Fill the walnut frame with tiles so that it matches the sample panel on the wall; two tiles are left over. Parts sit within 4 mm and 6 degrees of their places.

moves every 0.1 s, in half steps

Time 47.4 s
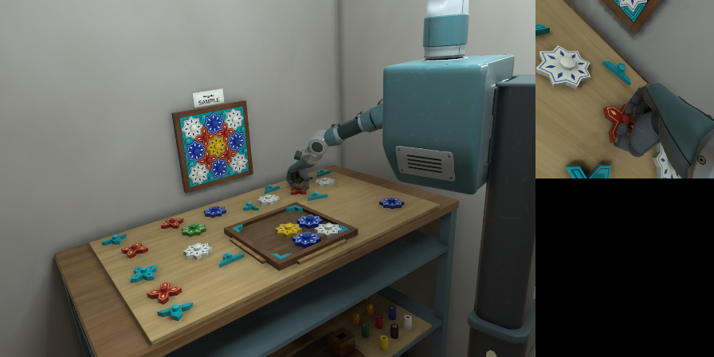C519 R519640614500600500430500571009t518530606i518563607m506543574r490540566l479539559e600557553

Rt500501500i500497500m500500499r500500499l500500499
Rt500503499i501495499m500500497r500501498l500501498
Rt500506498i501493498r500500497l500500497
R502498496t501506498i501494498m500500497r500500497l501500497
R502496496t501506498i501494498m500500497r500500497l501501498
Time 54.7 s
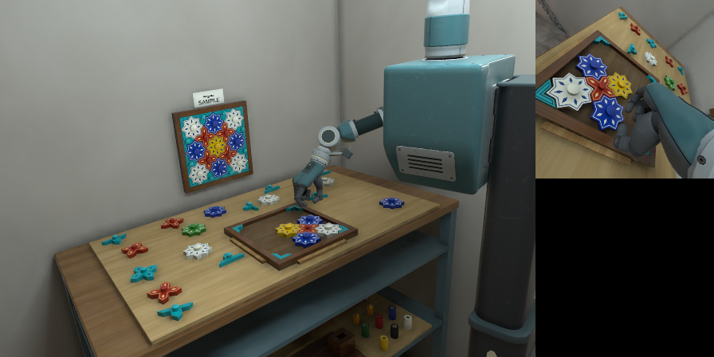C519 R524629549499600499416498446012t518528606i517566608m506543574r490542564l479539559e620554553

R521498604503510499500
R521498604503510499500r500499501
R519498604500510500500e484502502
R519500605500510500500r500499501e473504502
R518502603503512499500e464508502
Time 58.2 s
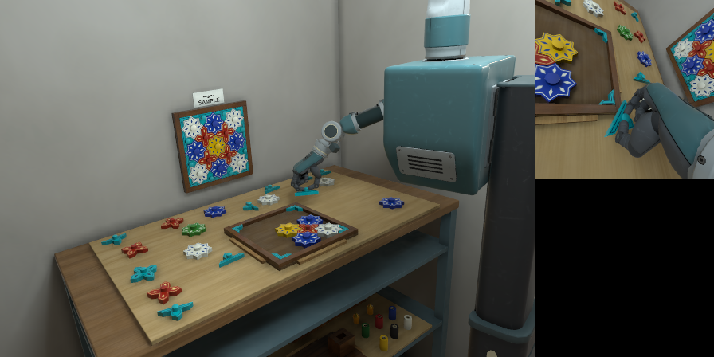C519 R523627573500600501400500497004t518534606i518560608m506545563r490542556l478541551e620548555

R459498407498530499500e487512499
R459500407500530500500e484534496
R455500405502532501500e474544494
R452498402502534501500
R451498399502534501500
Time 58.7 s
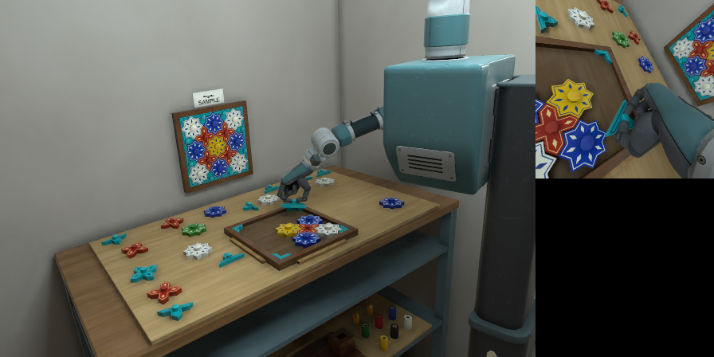C519 R511627547500600500403500525004t518534606i518560608m506545563r490542556l478542551e613556554

R449498398500534500500
R449498398500534500500
R452498397503534499500e409546475
R453500396501534498500e402544465
R451500399500534500500e399542456
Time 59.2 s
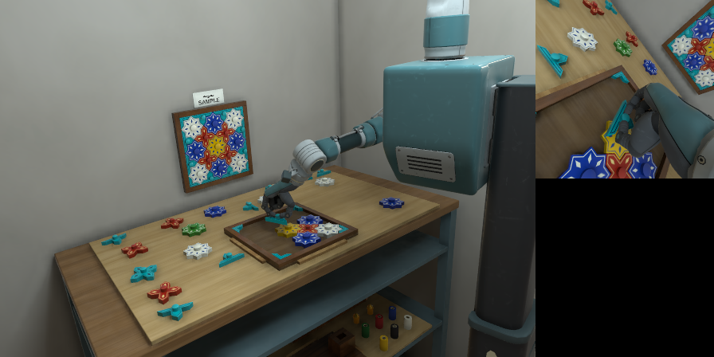C519 R497627519500600500416500554004t518534606i518560608m506545563r490542556l478542551e591569547

R458506409500534500500e406540450
R465510423503532499500
R476516444501528498500
R486520466500524500500
R495514485
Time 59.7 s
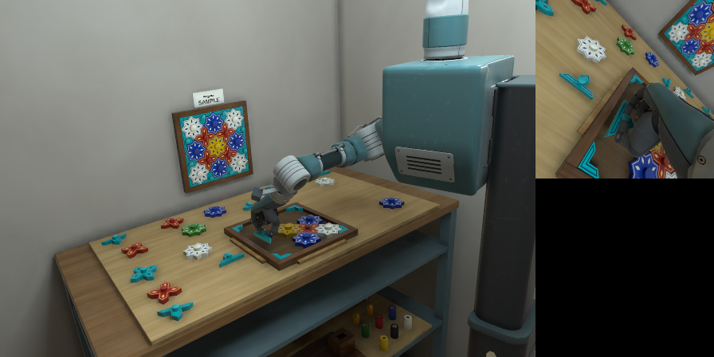C519 R489631502500600500434500575004t518534606i518560608m506545563r490542556l478542551e572579535

hold
hold
hold
R501508498505498504500
R501518498505496509500
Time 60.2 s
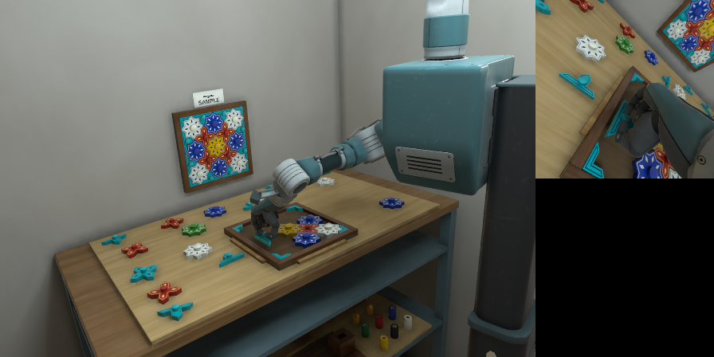C519 R488632502498600501435498576004t518534606i518560608m506545563r490542556l478542551e572579534

R503522499504498506500
R503520499
R498518495
R497516492
R498512495
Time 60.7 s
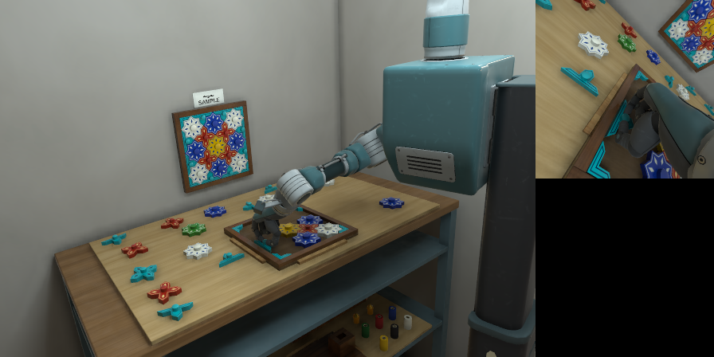C519 R488637502496600503434495575004t518534606i518560608m506545563r490542556l478542551e573582533

R501510498
R501506498
hold
hold
Rt500503499i501496498
Rt501500500i500499500
Rt500499500i500501500
Rt500498500i500502500
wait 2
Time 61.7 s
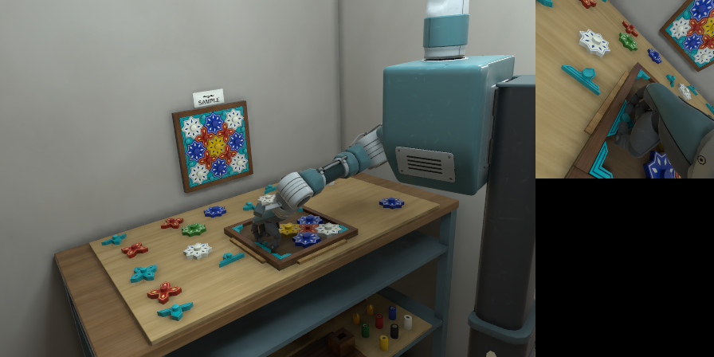C519 R488639502496600503434495575007t518532606i518562608m506545563r490542556l478542551e574583532

hold
Rt500501500
R502492496t500499500i499502500
R502476496i499503500e496486509
R493466495m500500501r500500501
R478468491t500499500i500501500m500499505r500498503l500500503
R457476484499498497500t500497501i500501500m500500506r500498506l501498505
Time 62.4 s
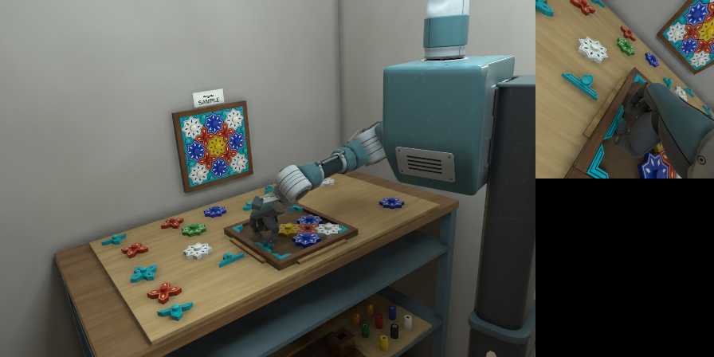C519 R486633501496600503434495575010t518531606i517565608m506545565r490542557l478542552e571580533

R436486477497498497500m500500506r500499504l501498506
R421496471497500497500m500500505
R414502468499500497500m500499505r500500502e428488448
R425510473499500497500l500500502e438488450
R449520481499500497500r500500502
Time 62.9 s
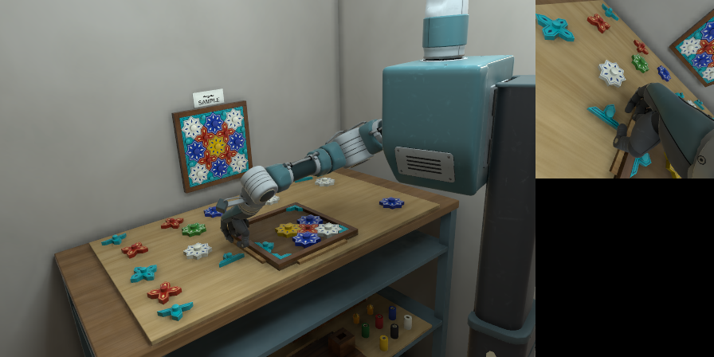C519 R467632494499600501433499575012t518528607i517566608m506544573r490540563l478540558e555578521

R474520489r500500502
R492510494r500500502l501499501
R499502497r500500502
hold
hold
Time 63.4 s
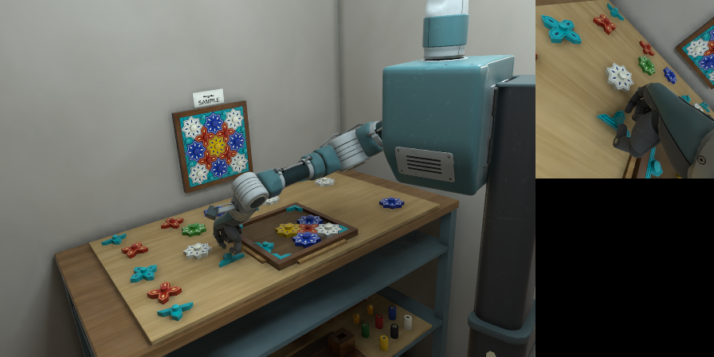C519 R463635493500600500433500575012t518528607i517566608m506544574r490540565l479539560e552578518

R501514498
R501526498498498499500t499503500i500497500
R501526498t499502499i500498499l500500499
R503518499500500500500t500505498i501496498m500500498r500500498l500500498
Rt500499500i500499500m500500501r500500501l500501500
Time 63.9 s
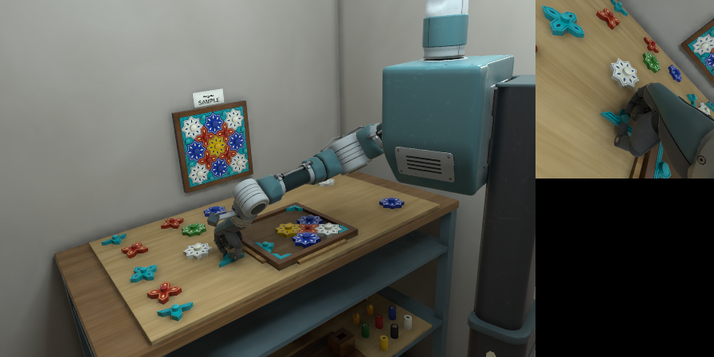C519 R463640493500600499433501574008t517531606i518563607m506544573r490540565l479539559e553580516

Rt500501500i500498500m499500500r499500500l500501500
Rt501503499i501496499m500500497r500500497l500500498
Rt501506498i501494498r500500497l501500497
Rt501506498i501494498m500500497r500500497
Rm500500497r500500497l501501498
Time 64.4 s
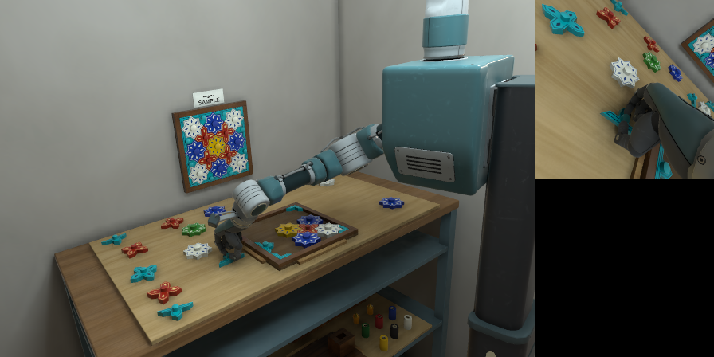C519 R463640493500600500433500574004t518533605i518560606m506544570r490540563l479540557e553581516

R501500498t500506498i501495498m500500497l500500498
R501492498i501494498m500500497r500500497l500500498
R501480498m500500497r500501497l500500498
R503468499i501493497m500500497l500501498
R504462500
